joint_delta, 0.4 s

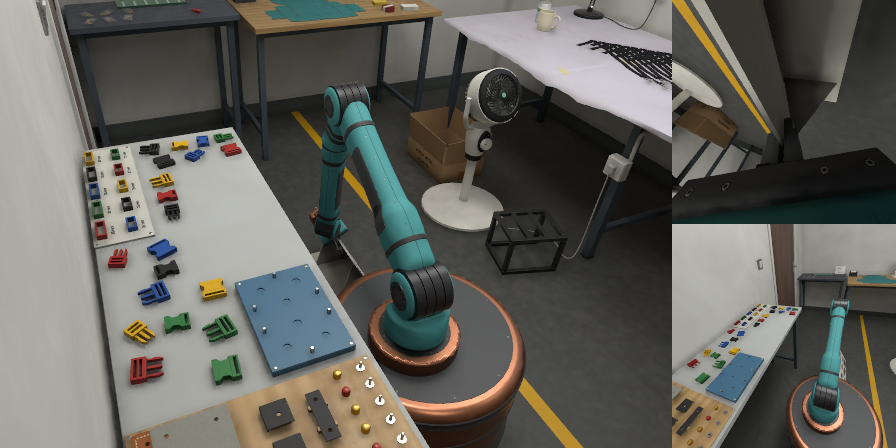R joints 115 54 119 -134 37 124, -333 -626 240, -60 -28 -75, 79 -37 -50, 3. Base. Camera 1007 482 1632, -61 -51 -60, -66 75 4

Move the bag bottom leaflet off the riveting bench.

R499502498504500496540 B500500500
